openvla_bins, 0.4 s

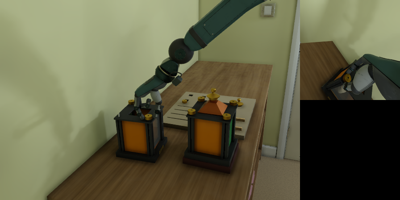R -5 50 918, 8 91 40, -98 1 17, 15, tips 11 26 124, 19 67 125, 6 45 70. Base. Camera 1353, -6 -92 -38

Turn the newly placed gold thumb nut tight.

128 128 128 128 128 128 0 128 139 128 130 117 127 128 128 128 128 128 128
